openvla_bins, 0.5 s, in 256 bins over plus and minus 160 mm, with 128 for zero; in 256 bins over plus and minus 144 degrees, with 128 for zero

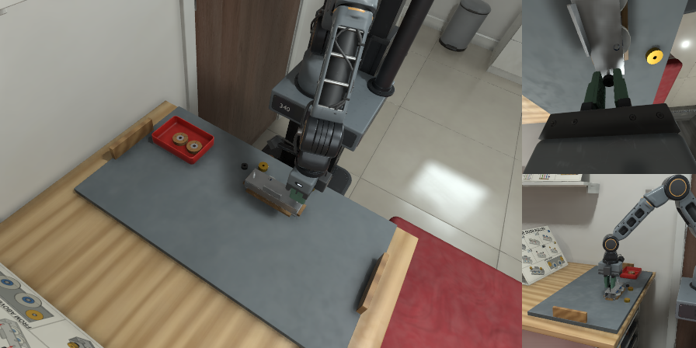R 93 44 796, -12 61 78, 52 -63 58, 16. Camera 726, 12 -61 -78

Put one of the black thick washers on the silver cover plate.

127 132 132 128 128 128 0
